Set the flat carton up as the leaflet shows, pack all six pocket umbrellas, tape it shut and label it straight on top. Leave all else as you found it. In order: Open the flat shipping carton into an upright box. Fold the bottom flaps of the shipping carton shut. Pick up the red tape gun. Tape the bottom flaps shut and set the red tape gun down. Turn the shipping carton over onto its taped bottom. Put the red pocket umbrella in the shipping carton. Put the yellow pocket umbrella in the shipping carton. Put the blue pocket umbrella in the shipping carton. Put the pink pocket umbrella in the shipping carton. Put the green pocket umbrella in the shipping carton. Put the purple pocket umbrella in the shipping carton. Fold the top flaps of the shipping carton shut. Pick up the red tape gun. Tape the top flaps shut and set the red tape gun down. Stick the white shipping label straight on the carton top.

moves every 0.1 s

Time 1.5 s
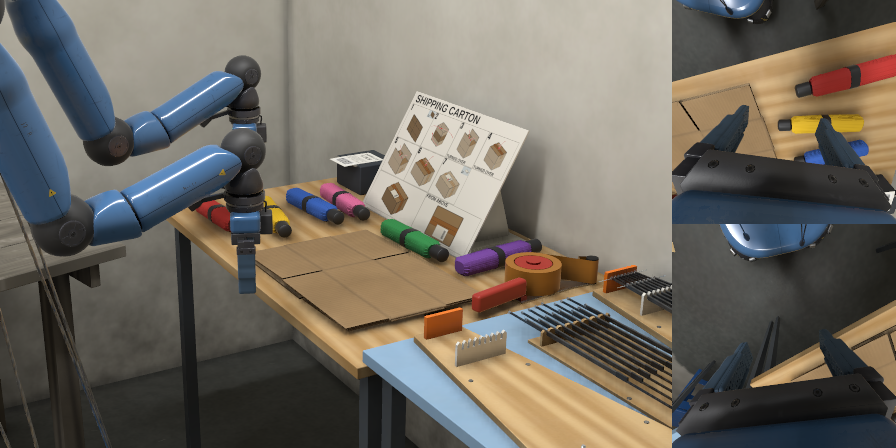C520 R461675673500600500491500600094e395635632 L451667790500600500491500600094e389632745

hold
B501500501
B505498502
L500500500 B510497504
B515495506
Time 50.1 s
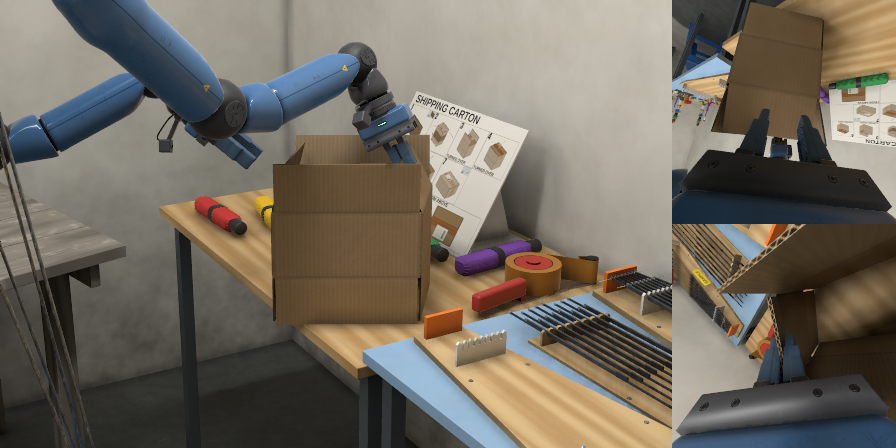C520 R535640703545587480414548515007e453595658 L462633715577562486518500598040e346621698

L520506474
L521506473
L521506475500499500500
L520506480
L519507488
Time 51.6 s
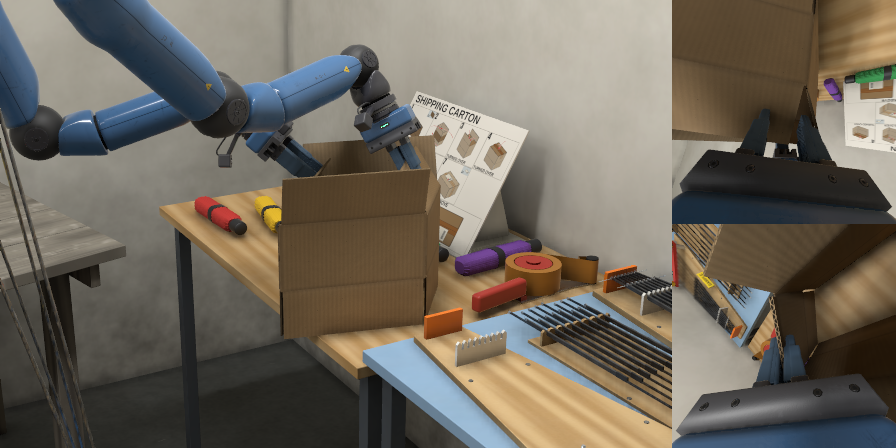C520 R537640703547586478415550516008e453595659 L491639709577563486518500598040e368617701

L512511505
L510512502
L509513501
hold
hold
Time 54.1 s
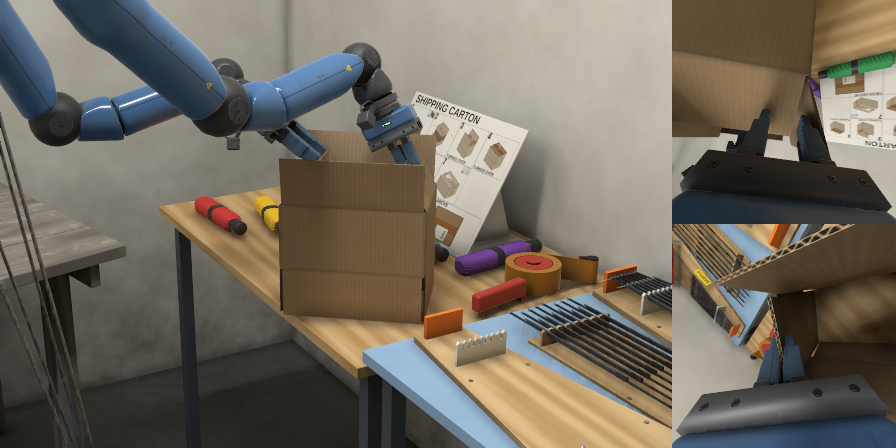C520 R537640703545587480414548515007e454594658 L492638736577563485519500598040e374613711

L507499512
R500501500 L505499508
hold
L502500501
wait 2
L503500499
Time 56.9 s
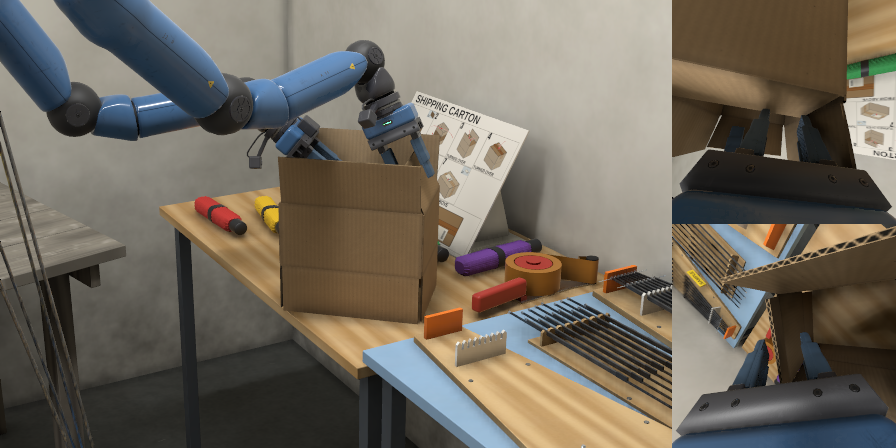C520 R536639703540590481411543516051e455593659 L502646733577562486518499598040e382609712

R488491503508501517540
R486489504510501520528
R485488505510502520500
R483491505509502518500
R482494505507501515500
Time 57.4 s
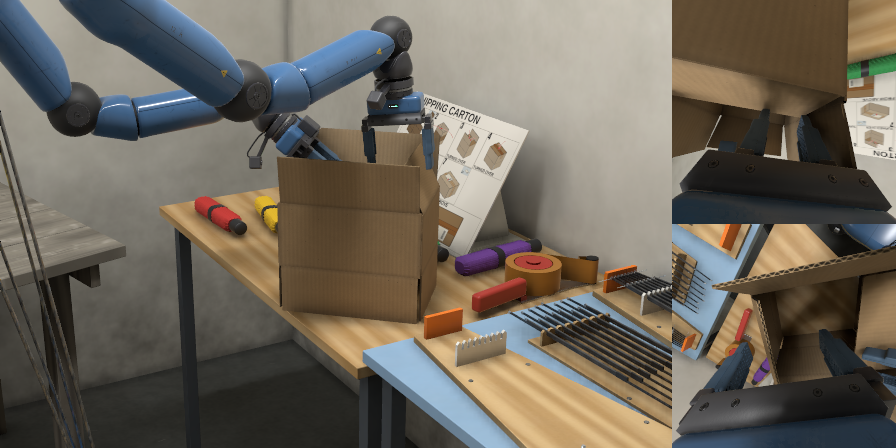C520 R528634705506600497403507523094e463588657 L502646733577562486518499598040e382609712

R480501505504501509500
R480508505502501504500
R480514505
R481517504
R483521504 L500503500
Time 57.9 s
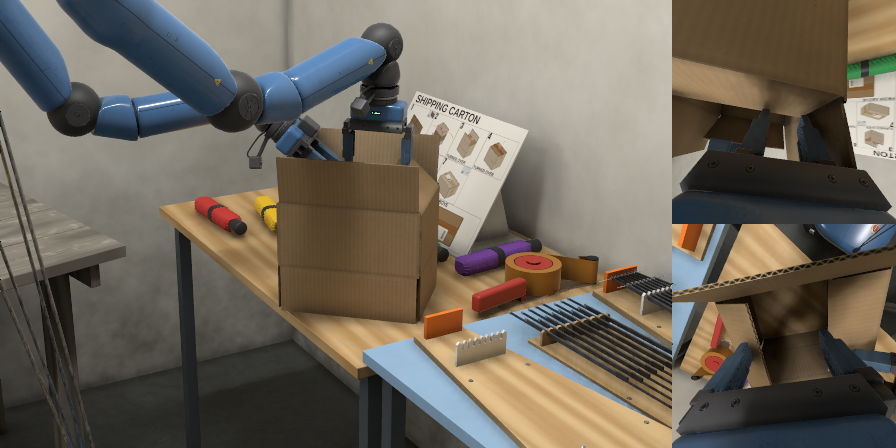C520 R517638708498600501403498524094e458593656 L502646733577562486518499598040e382609712

R486523503
R489524502 L500504500
R492523501 L500505500
R495519501
R498513501
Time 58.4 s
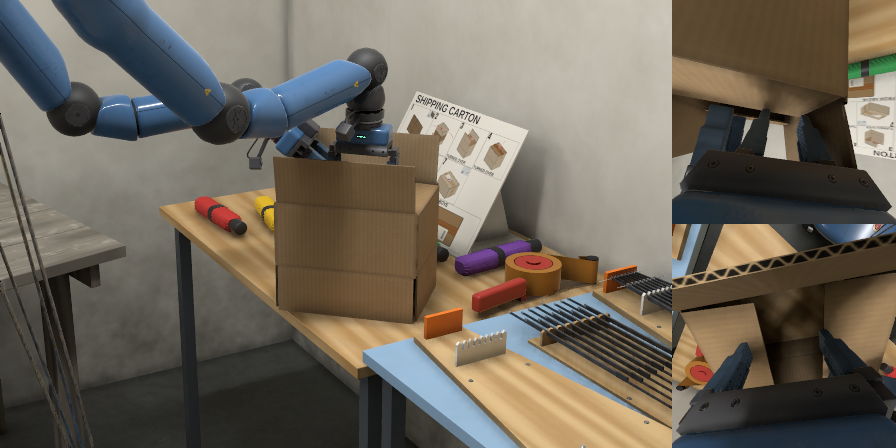C520 R512649709498600501403498524094e454596655 L502647733577562486518499598040e382609712

R499508500
L500505499
hold
hold
hold
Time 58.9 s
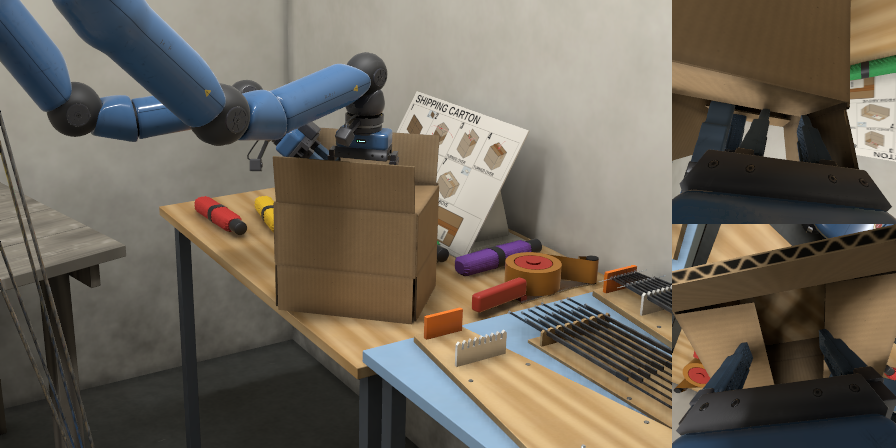C520 R512651709498600501403498524094e454597655 L502648733577562486518499598040e382609712

R499500500
R499498500
R498496501500501501500
R496495503500502501500
R494497505500503501500
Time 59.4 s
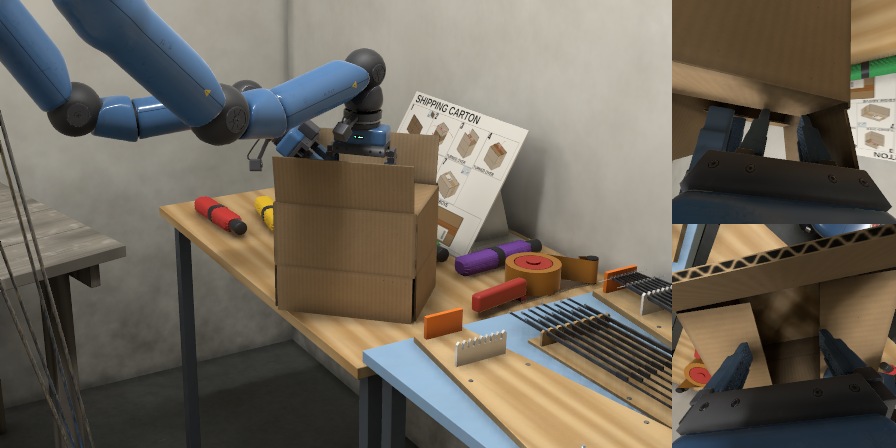C520 R510649710498600501403498526094e454597655 L502648733577562486518499598040e382609712

R492501506500503501500 L499500500
R494505504500502500500 L497498499500502500500
R496507502500501500500 L494493498500504500495
R498507501 L488486498500505501500
L482479498500506500500
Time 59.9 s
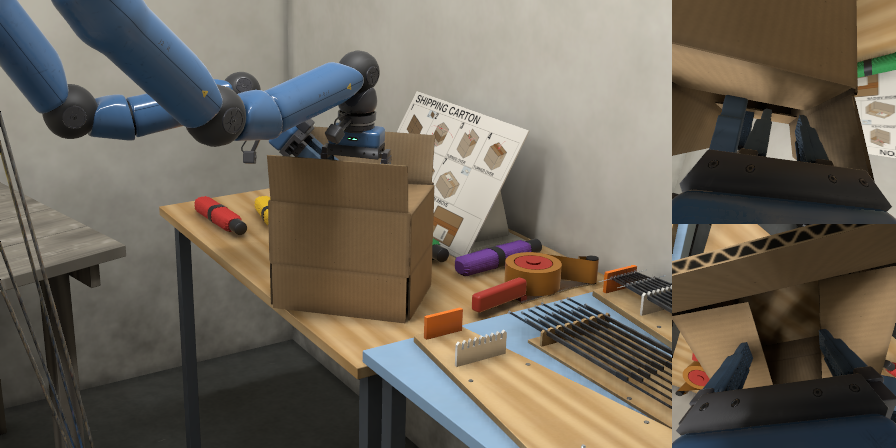C520 R508650711498600501404498529094e452597656 L498643732576563481524499597035e380610712

L472477502500505499500
L464479506499502498500
L459486510498500497500
L460493513497499496500
R500502500 L474495519492498497500
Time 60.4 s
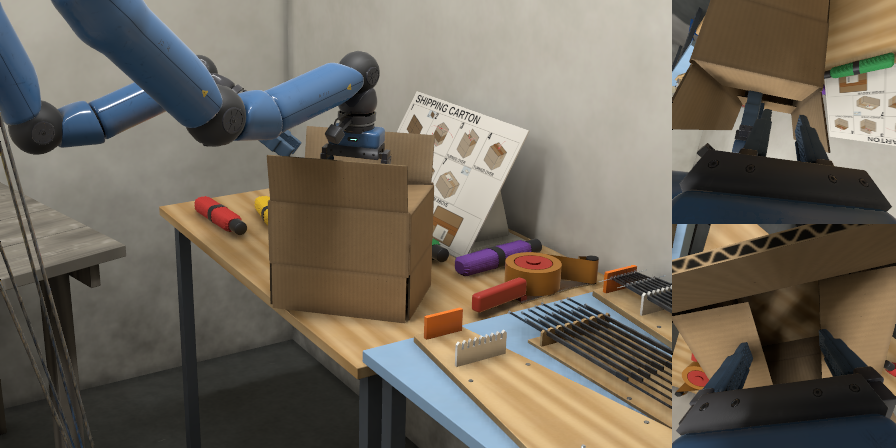C520 R508650712498600501404498529094e452597656 L478635737578558478526502597035e365616710

L492496525487498498500
L510497529484499499500
R501503500 L523497530482499501500
L527501520486499501500
L526506508492499500465
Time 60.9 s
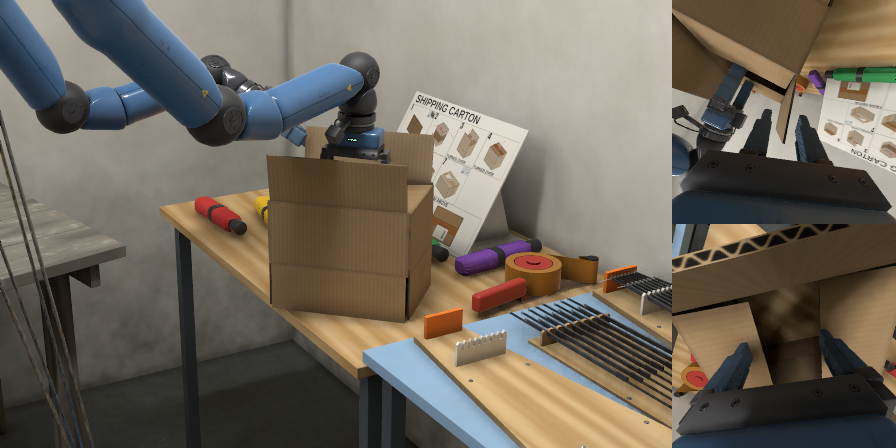C520 R508651712498600501404497529094e452597656 L486634750579549464524529593035e374610722

L523509498496500500500
L518509493
L511507494
L505503497
hold
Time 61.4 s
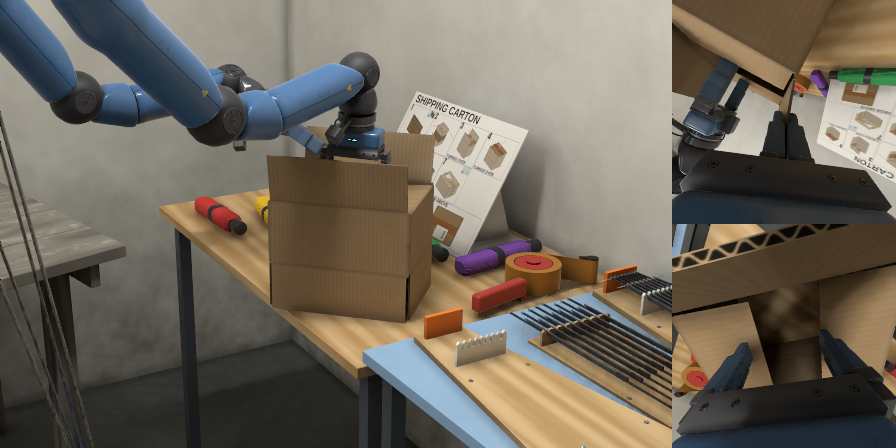C520 R508651711498600501404498529094e452597656 L493638748579548463524530592007e381606724

hold
L501500497503500500500
L501500496506500499500
L500501493511499497500
L499501490517499496500
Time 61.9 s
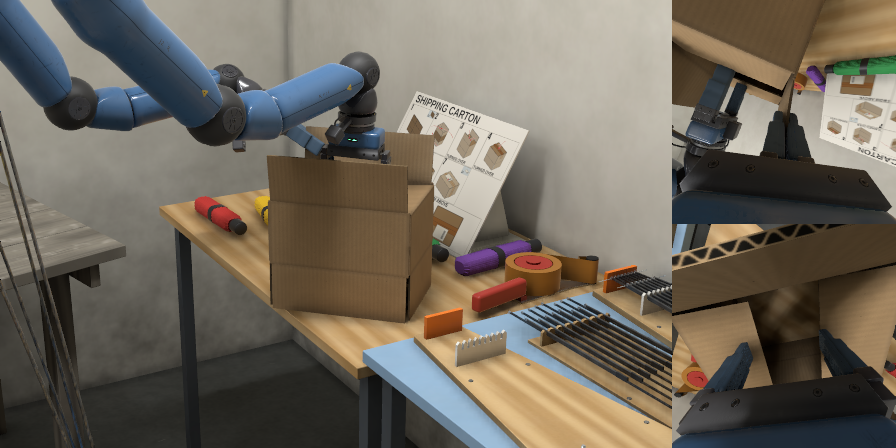C520 R508651711498600500404498529094e452597656 L493637747581550469525520595007e378608721

L498502488521500495500
L498502488522500495500
L498503488523500495500
L499503488523500494500
L499504488523500494500
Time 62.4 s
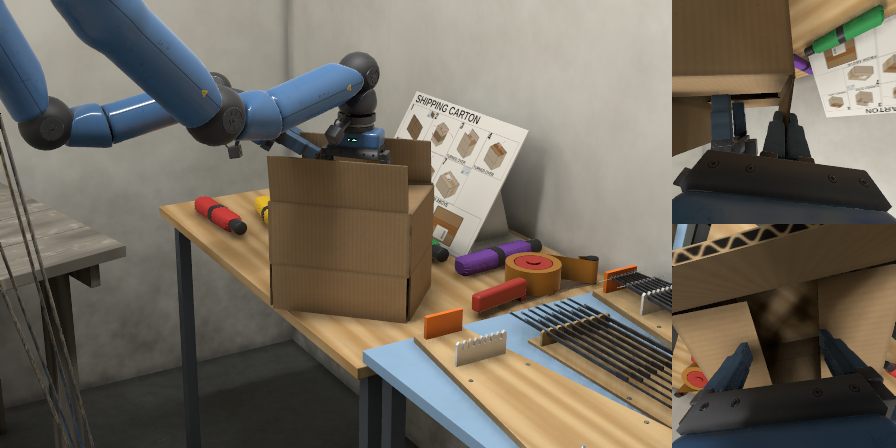C520 R508651711498600500404498529094e452597656 L491638741587548492524472593007e370615711

R501501501 L499504489523500494500
R501496501502500499500 L499505489523500494500
R501489500503501497500 L499506489523500494500
R502476499504502496500 L498507491523500494500
R502466498505504496486 L497507492523500494500
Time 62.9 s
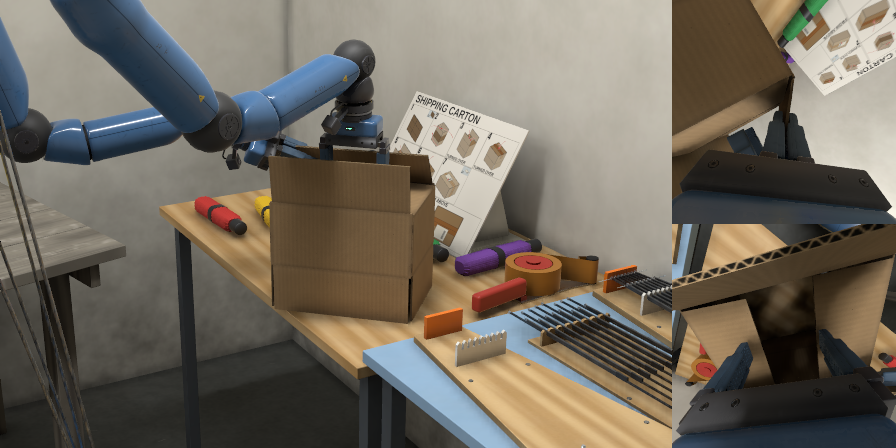C520 R508643711502600505405501531094e451599654 L490640736592537511518433572007e361618704

R502465497506511496500 L497508492522500495500
R502468496506520497500 L498508493521500495500
R502475495507529498500 L498507495517500496500
R503481495509536499500 L499506497511500497500
R503483495510538500500 L499504498506500498500
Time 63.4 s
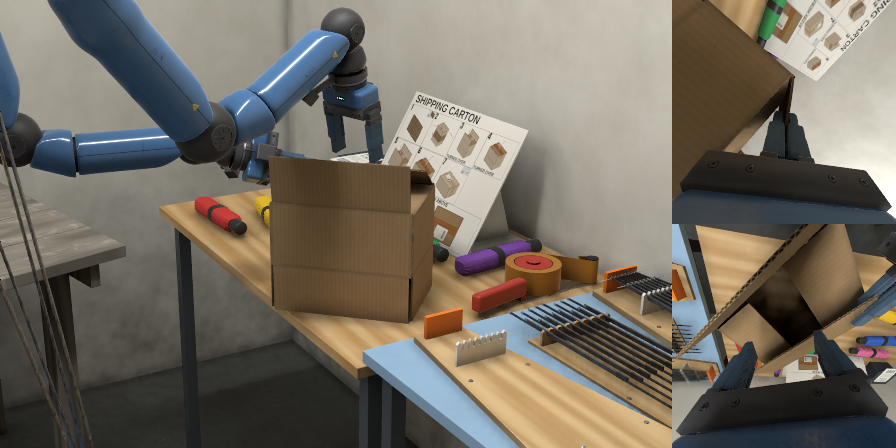C520 R509629709512598515427498568080e449603650 L490643734594526521513414550007e358620700

R503484494510538501500 L499503499503500500500
R502486490511538502500
R499490485511538502500
R496497479510537503500
R494504475509534505500
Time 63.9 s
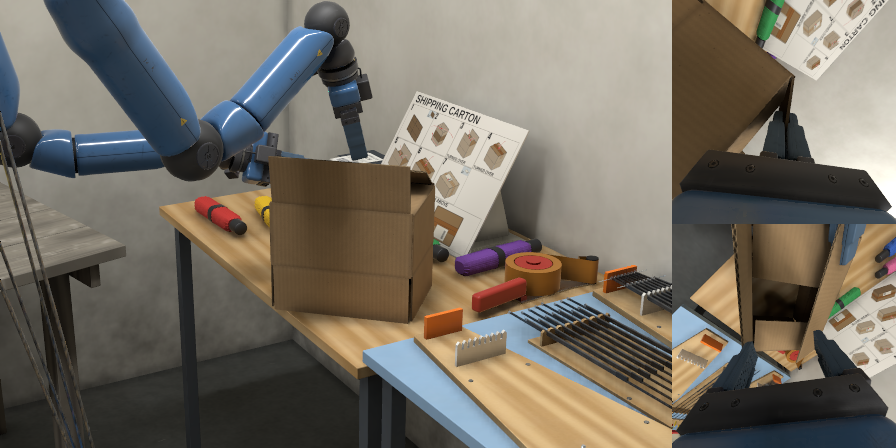C520 R509623702523595522491479597080e444608644 L490643733594525521512413548007e357620700

R495515481505527506500
R495526491500518508500
R496535506498510509500
R498539520498504509500
R504522524497501507500
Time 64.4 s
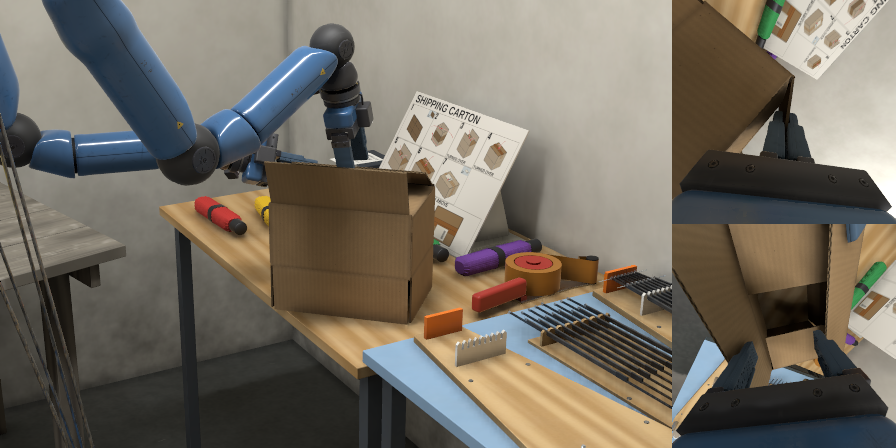C520 R509634700516597515524481595079e443609642 L490643733594525521513413548007e357620700

R505510524497500506500
R504506523497500505500
R504507522496500505500
R505510520496499505500
R504512517496499504500
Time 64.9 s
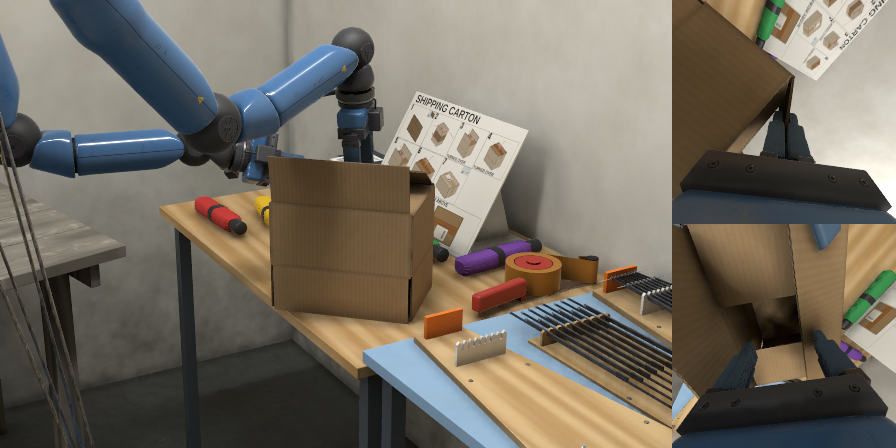C520 R511640712506600508525491596080e451600653 L490643733594525521513413548007e357620700

R502508510
hold
R500500500500500500500
hold
hold
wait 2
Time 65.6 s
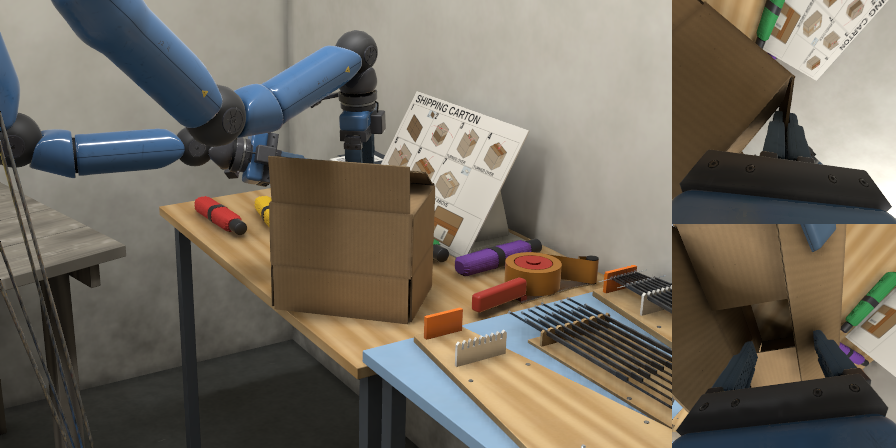C520 R511641714505600506525493597080e452597656 L490643733594526521513413548007e357620700

hold
R501500500
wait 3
R500503502498500502500
R500505503497500504500
R500505502497500503500
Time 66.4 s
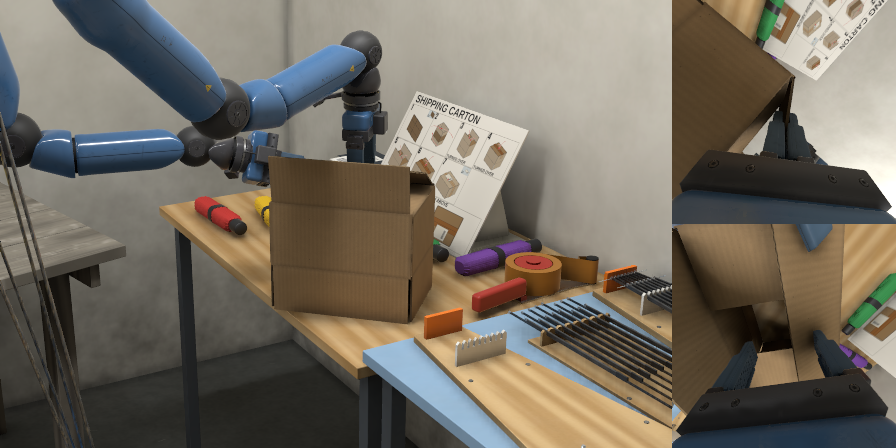C520 R512642715502600504525496597080e454595657 L490643733594525521513413548007e358620700

hold
hold
hold
L500501500500500500515
R500504500
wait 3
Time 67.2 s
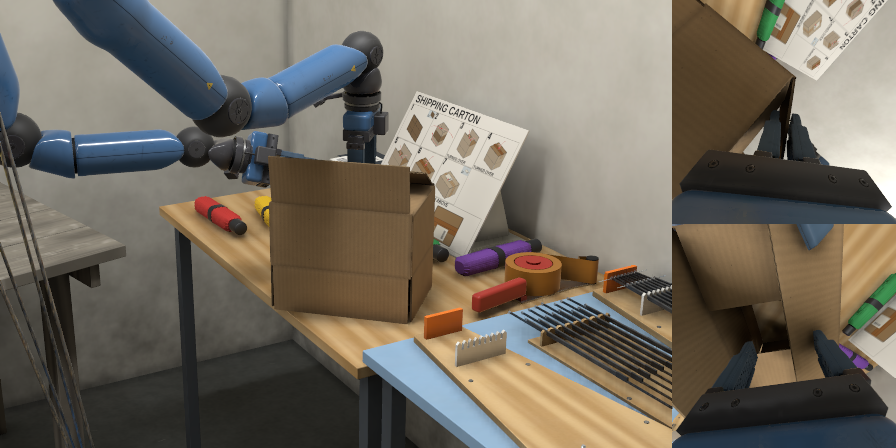C520 R512642715501600503525496597080e454594658 L489643733594525521512413547021e357620700

L500500500
hold
R499504499
L499501500
L498500500
L492499498500500500500
L483497496501500500500
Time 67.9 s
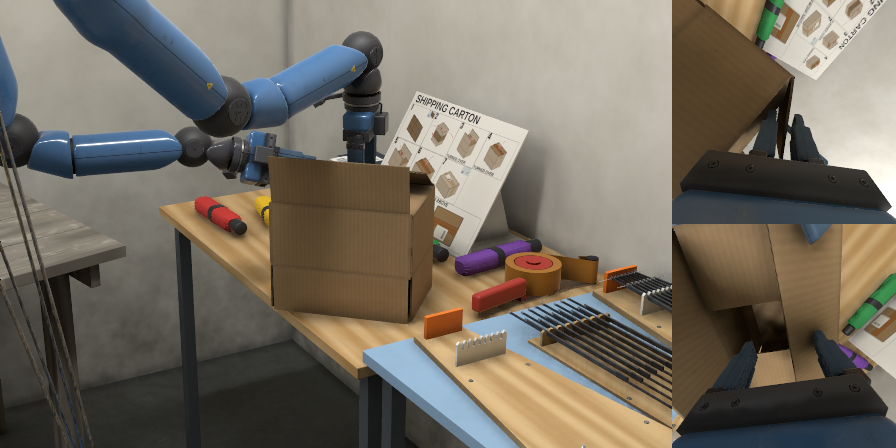C520 R512642715502600504525496597080e454594658 L488643733594525521512413548022e356620700

R500506499499500501486 L479493497502500499500
R500509498 L478488498502500499500
R501513497 L482484501
R501517497 L491482506
R501521496 L498479510
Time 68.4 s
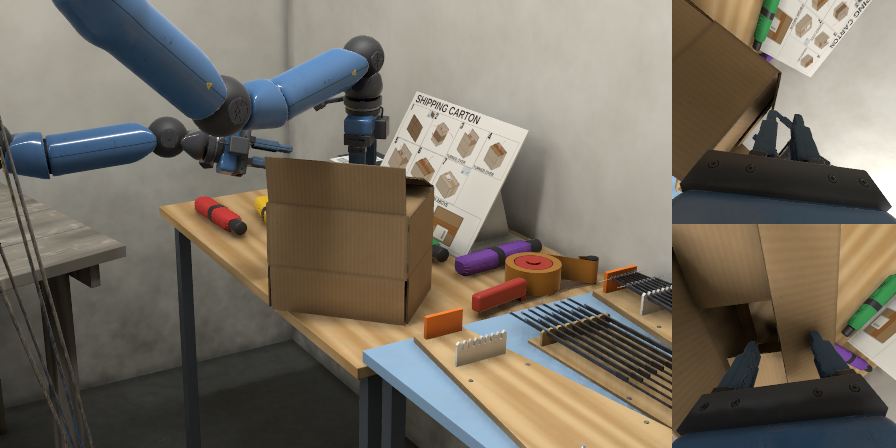C520 R512645715501600505525495597066e455594658 L477636733595524522511412545022e346621697

R501519498 L500485509
R501514498 L502490506
R501509498 L502494503
L501498501
L501500501
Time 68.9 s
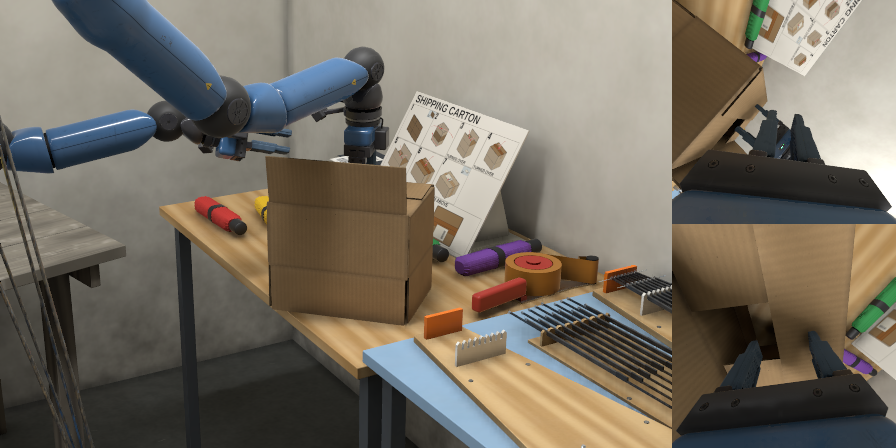C520 R512649715501600504525495597066e454594658 L477631735595524522511412545022e346621698

hold
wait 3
L502501500
L503501500
hold
hold
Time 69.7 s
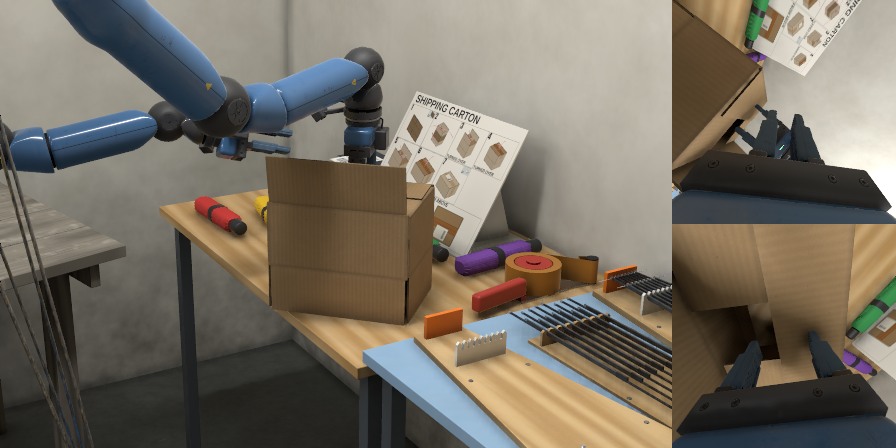C520 R512649715501600505525495597066e454595657 L478631736595523522511412545022e346621698

hold
R501504497 L501505499500500500504
R501501497 L499509496500501500500
R501495498 L498514493501502500500
R500490498 L497517491501502500500
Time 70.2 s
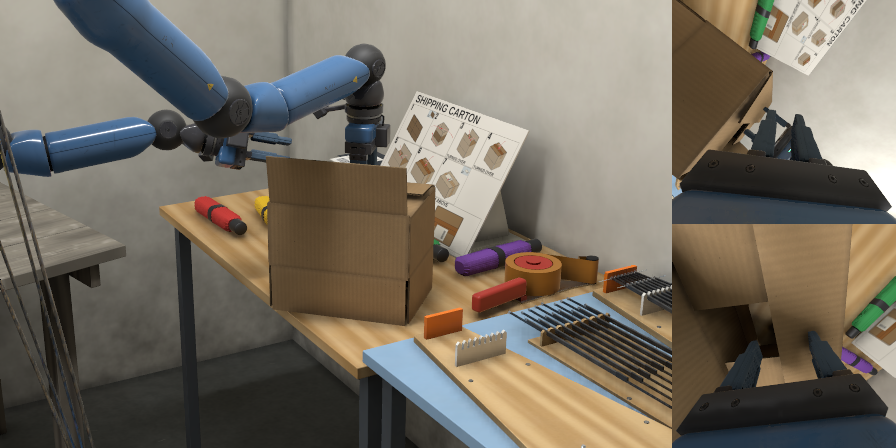C520 R513647715501600504525496597066e455594657 L477635733595523520512411544026e345622697

R499489498 L499518491500502500500
R499490498 L504517493
R500494499 L512512497500501500500
L518508501
L520506503
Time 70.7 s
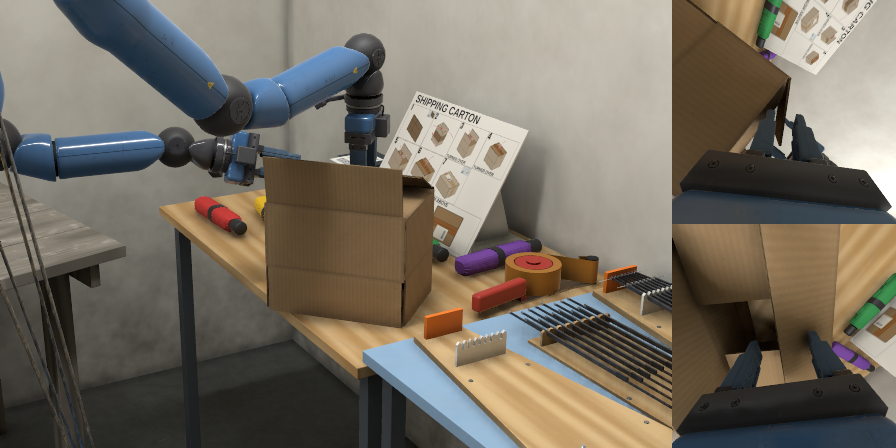C520 R512643715501600503525497597066e455594658 L483643732596523518513411544026e349621698

R500501500 L519505503500500501474
L513503503
L508504501
L504503501
hold
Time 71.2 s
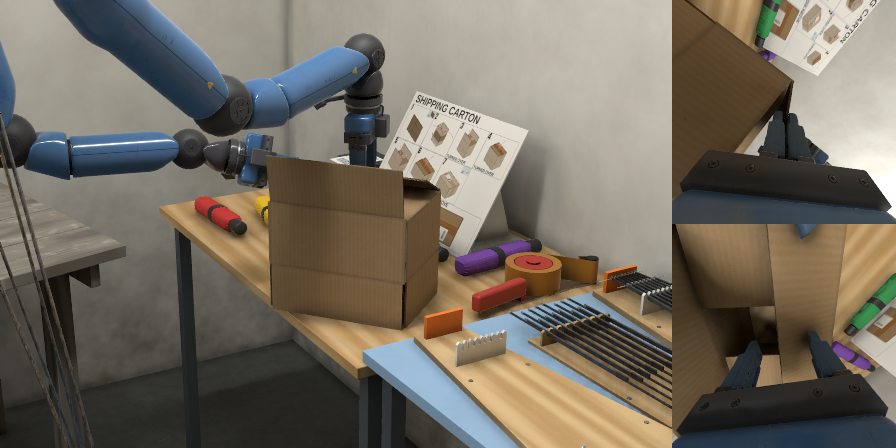C520 R512643715501600503526497597066e455594658 L488644733595524519513411544008e355620700

hold
L500502500499500500500
hold
hold
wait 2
R501495500503500496500
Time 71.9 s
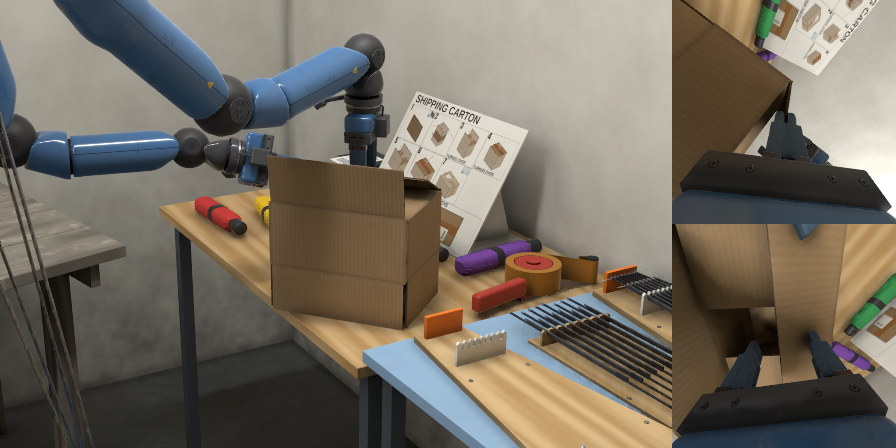C520 R512643715501600503525497597066e455594658 L488643733595524518514411543003e355620700

R502490501506500493500
R502482501506500494500
R503475500505500495514 L500502498
R505471497505499495500 L501503498499498500500
R506470492504497494500 L501503497499496500500
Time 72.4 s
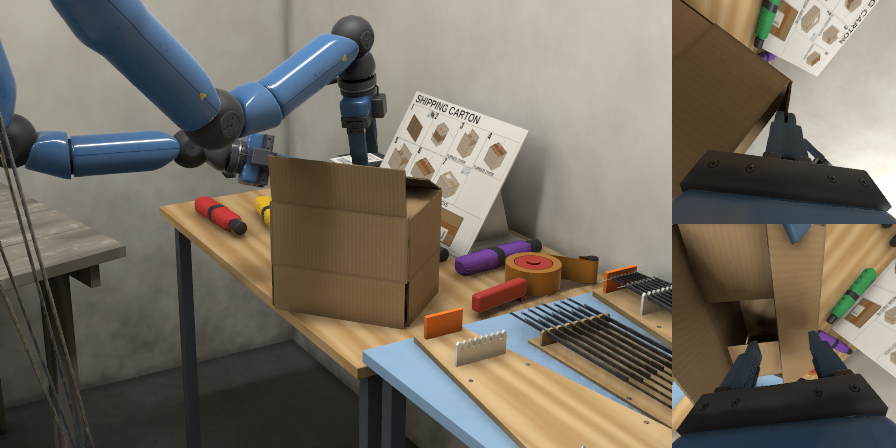C520 R514632714512598514524483596074e451599654 L488643733595524520513411543003e356620700

R507473484503496494500 L501503495498495500500
R507478477503496494500 L501503495498494499500
R503486471503498494500 L502503495498494499500
R498494468503499495500 L502503495498494499500
R496499467502500495500 L501503496498494499500
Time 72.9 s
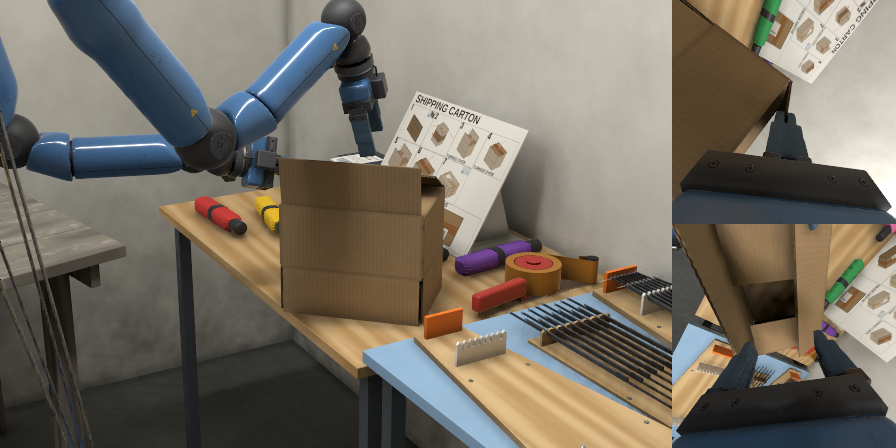C520 R515621701523595521516475595080e448605645 L489643731592524531508411544003e357620699

R495501469501500495500 L501503496498495499500
R496502477501500497500 L501502497498496499500
R498501486501500498500 L501502499498497499500
R500501494
hold
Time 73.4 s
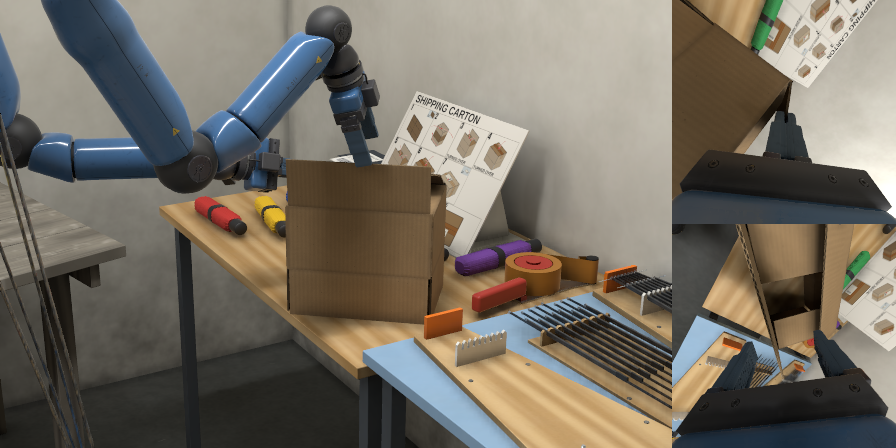C520 R513622690528593523514472595080e443611637 L490643730590524536505411545003e358620698

hold
hold
R500500500
hold
R501502501499500501500
R501505502498500502500
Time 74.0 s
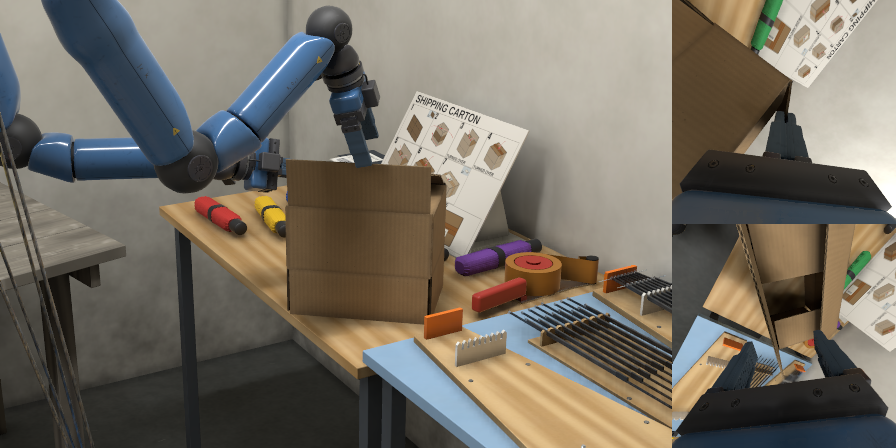C520 R514622690528593523515473595080e443611638 L490643730590524536505411545003e358620698

R500511503497500504500
R500517504496500505500
R500521506495500507500
R500522507494500509500
R501519510494500509500
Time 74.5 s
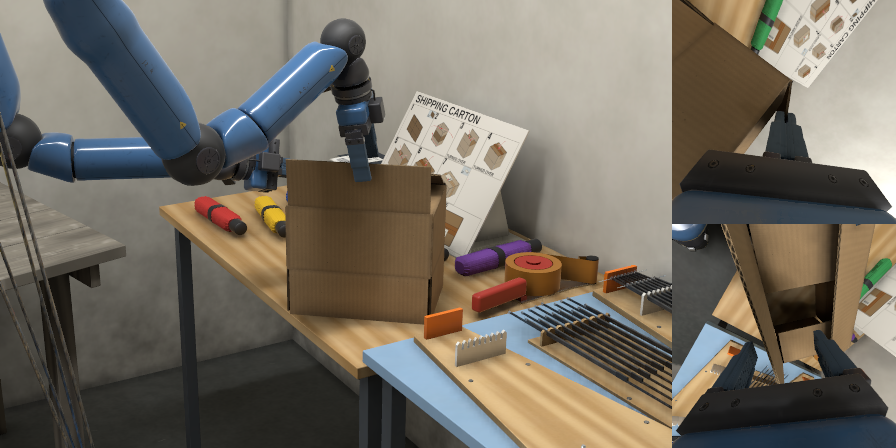C520 R513631693517598514517483597080e446608641 L490643730590524536505411545003e358620698

R502514513495500507500
R503508517496500506500
R503504521496500506500
R504503523496500505500
R504505523496500505500
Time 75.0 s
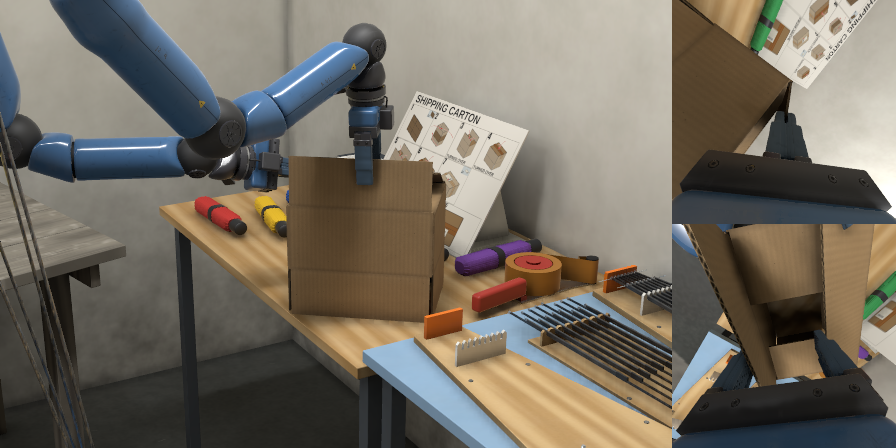C520 R515636702504600505519494598080e453600650 L490643731590524538505411545003e358620698

R503509523498500504500 L500502498
R502512522
R501514519 L500502496498502499519
R501514515
R500513511
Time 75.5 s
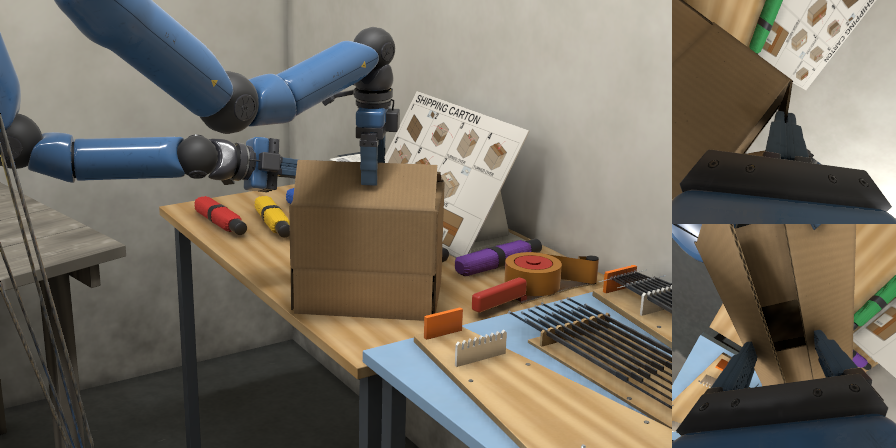C520 R517640711501600502518498598081e457592657 L489643731589523538504410544003e358619698

R499512506
R500509502 L498501498
L494499496499503500500
R500508500501501500486 L488495495499504500500
R500510500 L484489496500505500500
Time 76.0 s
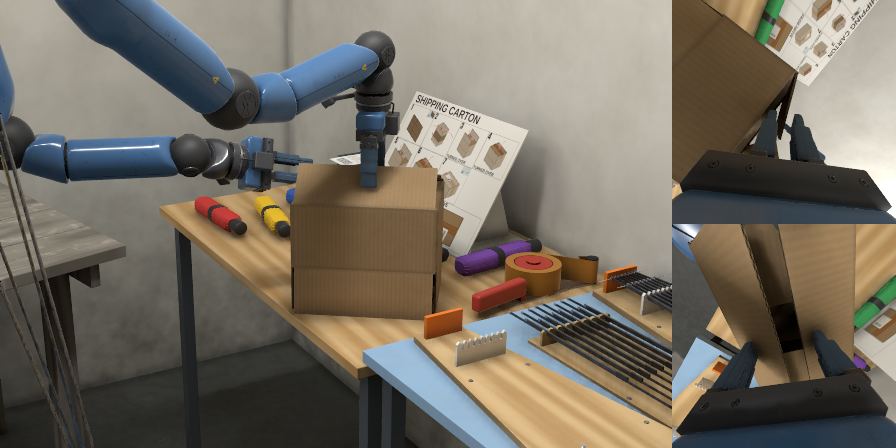C520 R517642713501600502519498598080e458591658 L486642728591524534506412546022e354620697

R501515499 L485484499500505500500
R502520499 L491481504500503500500
R502522499500500500500 L496481507500502500500
R502519499 L500484508
R502516499 L502489507
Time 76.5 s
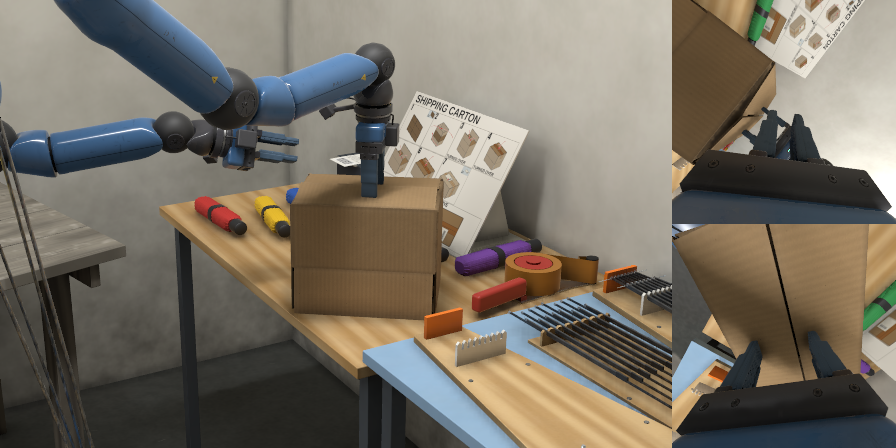C520 R517648713501600502519498598066e458592658 L481633730593523528508411546022e348621697

R502512498 L502494504
hold
L502501501
hold
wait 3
L503501501
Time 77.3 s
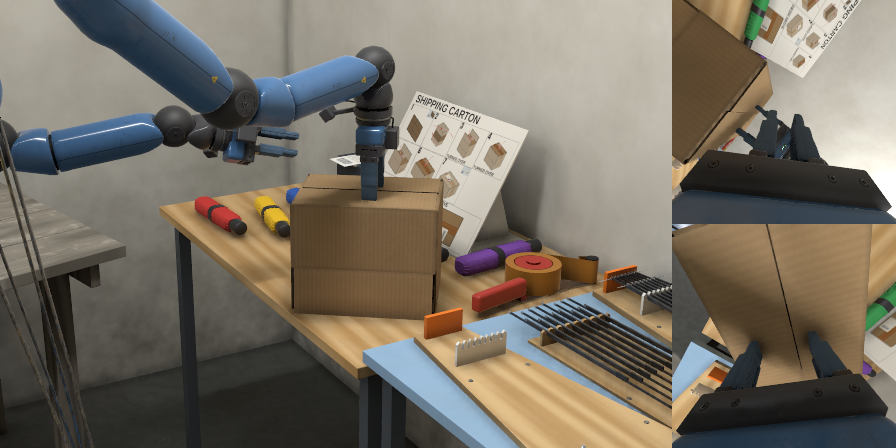C520 R517648713501600502519498598066e458591658 L481631731593523528508411546022e349621697

hold
hold
hold
R503505501501499500500
R504499503501498500500
R505486507501497500500
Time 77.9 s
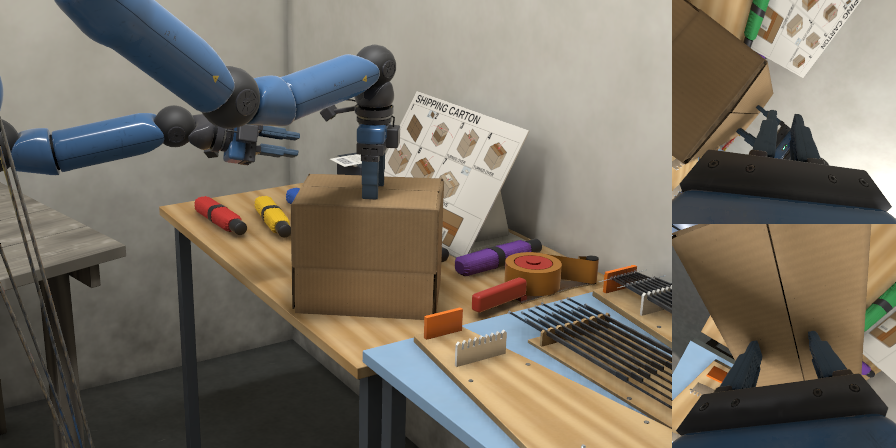C520 R517647714500600502518498598066e458591659 L481631731593523528508411546022e349621698

R504475508501496499500
R503464506501497499500
R503456500501498499486 L498500500
R508458488502498498500 L496499501499499500500
R515467475503497497500 L495498502
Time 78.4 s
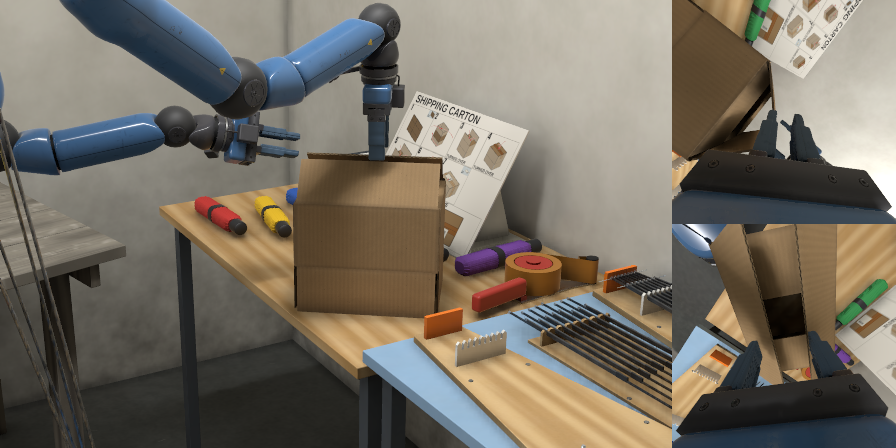C520 R520628714502600504512496599062e461588660 L481631732593524529508412546022e348621697

R522482461504496496500 L495498503499499500500
R526496451505496496500 L495499504498498499500
R524507446504495497500 L495500504498498499500
R519514444502495498500 L496499504499498500500
R513520444500495501500 L496499504499499500500
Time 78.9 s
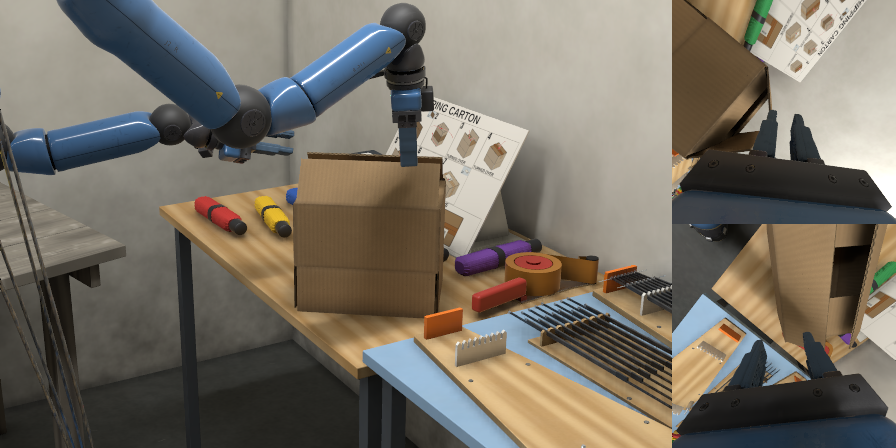C520 R532626687507599512503488599052e463596644 L478630734592524531506413549022e346621697

R509524444498495503500 L496499504498499500500
R505528444497495504500 L497499504498498500500
R502530445496495505500 L498500504
R500530445495495506500 L498500504499499500500
R498530445495495507500 L497500504498498500500
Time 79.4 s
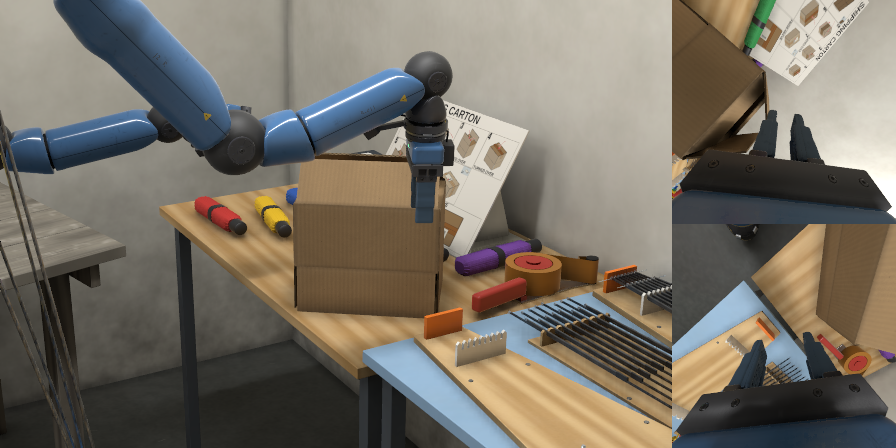C520 R535640659499600508495492600052e462602629 L477630736591525532505414551022e346621697

R496528447495495508500 L497500504498498499500
R494526451494495509500 L498500504
R495519463495496507500 L498500503499499500500
R497512477497498504500
R499506489
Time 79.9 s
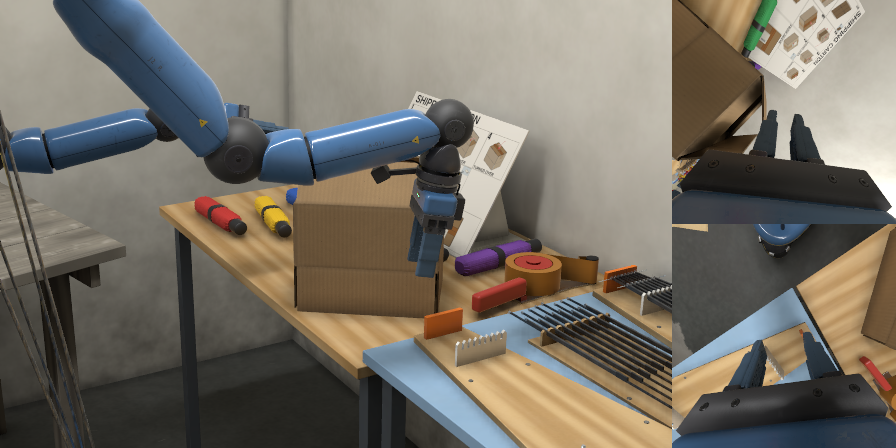C520 R533654633484599498487500599052e463602622 L476630738591525534503416554022e345621697

R500501497
hold
hold
hold
hold
L499499500
